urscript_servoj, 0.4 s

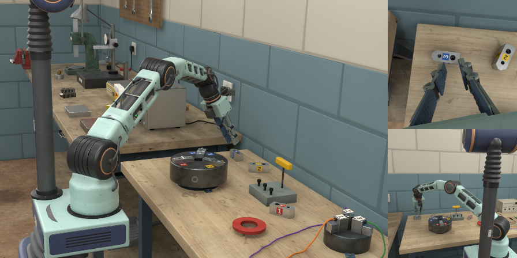R joints -38 54 7 52 -27 55 32, 656 434 92, 46 2 -89, 31 -94 14, 29. Torso joints 292. Base. Camera -259 -1382 690, 37 89 -27, 93 -38 3
servoj([-0.6590, 0.9388, 0.1162, 0.9102, -0.4724, 0.9555, 0.5655])
rq_move(201)
set_torso([0.292])
set_base([0.000, 0.000, 0.0000])

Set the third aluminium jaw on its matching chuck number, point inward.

servoj([-0.7953, 1.0356, -0.0845, 0.8578, -0.5339, 0.8438, 1.0658])
rq_move(75)
